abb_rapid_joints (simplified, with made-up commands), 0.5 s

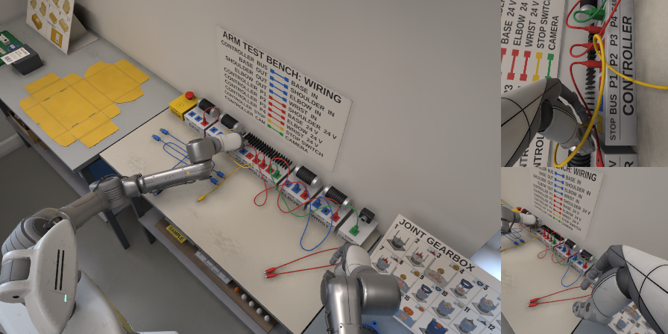R joints 72 98 -56 120 112 -52 26, 564 -330 1123, -12 32 -94, 93 37 0, 12, tips 15 31 134, 17 71 135, 7 47 80, -11 43 71. L joints 39 34 -35 79 4 -41 -2, 852 295 873, 61 44 -66, -72 66 -22, 0, tips 18 -40 123, 22 -61 124, 7 -49 66, -11 -47 59. Torso joints 681. Base. Camera 132 -455 2058, 44 42 -79, 69 -73 0
T_ROB_R: MoveAbsJ [71.9,97.9,-56.4,120.2,112.2,-52.3,25.6], v10, fine, tool0;
T_ROB_R: g_MoveTo 12.0;
T_ROB_R: Set_thumb [15.3,30.6,134.0];
T_ROB_R: Set_index [16.7,70.5,135.0];
T_ROB_R: Set_middle [6.8,47.0,80.3];
T_ROB_R: Set_ring [-10.7,43.5,71.3];
T_ROB_L: MoveAbsJ [39.3,33.6,-34.8,79.4,4.4,-40.9,-2.2], v10, fine, tool0;
T_ROB_L: g_MoveTo 0.0;
T_ROB_L: Set_thumb [17.9,-40.3,122.7];
T_ROB_L: Set_index [21.7,-61.2,124.1];
T_ROB_L: Set_middle [7.2,-49.1,66.3];
T_ROB_L: Set_ring [-11.2,-47.0,58.9];
Set_torso [680.9];
Set_base [0.0,0.0,0.0];

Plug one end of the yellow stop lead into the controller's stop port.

T_ROB_R: g_MoveTo 11.9;
T_ROB_R: Set_thumb [14.9,30.3,133.9];
T_ROB_R: Set_index [16.5,71.0,135.1];
T_ROB_R: Set_middle [6.7,46.8,80.2];
T_ROB_R: Set_ring [-10.7,42.8,70.9];
T_ROB_L: MoveAbsJ [39.7,34.1,-34.8,80.9,5.0,-42.4,-2.3], v30, fine, tool0;
T_ROB_L: g_MoveTo 0.5;
T_ROB_L: Set_thumb [19.9,-56.2,115.7];
T_ROB_L: Set_index [22.0,-45.0,115.3];
T_ROB_L: Set_middle [7.2,-49.1,67.5];
T_ROB_L: Set_ring [-11.2,-47.1,58.9];
Set_base [0.1,0.0,0.0];
